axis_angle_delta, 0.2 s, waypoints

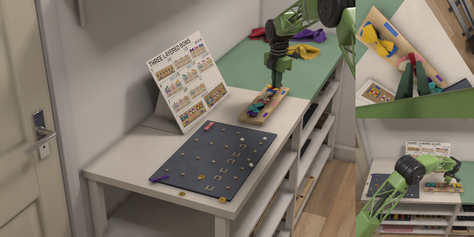R 968 -371 82, 0 0 -100, -100 5 0, 10. Base. Camera -326 1056 910, 72 -52 -45, -60 -80 -3

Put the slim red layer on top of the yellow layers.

position: 2.2 -2.5 0.4; rotation: -0.02 -0.01 1.00 8.9; gripper: 0.0
base: 0.0 0.0 0.0
